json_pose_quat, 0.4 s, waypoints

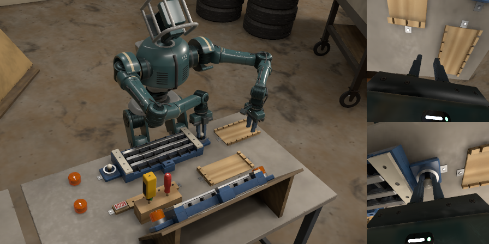R 316 71 56, 18 1 -98, 0 100 1, 21. L 459 262 132, 0 0 -100, -99 10 0, 30. Base. Camera 1508 -858 1296, -65 44 -61, 52 85 7
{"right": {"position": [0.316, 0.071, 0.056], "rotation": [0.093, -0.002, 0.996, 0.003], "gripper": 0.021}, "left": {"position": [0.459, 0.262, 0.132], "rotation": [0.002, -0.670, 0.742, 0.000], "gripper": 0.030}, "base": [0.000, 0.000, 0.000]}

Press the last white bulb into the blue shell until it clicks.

{"right": {"position": [0.317, 0.070, 0.042], "rotation": [0.091, -0.002, 0.996, 0.002], "gripper": 0.000}, "left": {"rotation": [-0.002, -0.671, 0.742, -0.006]}}
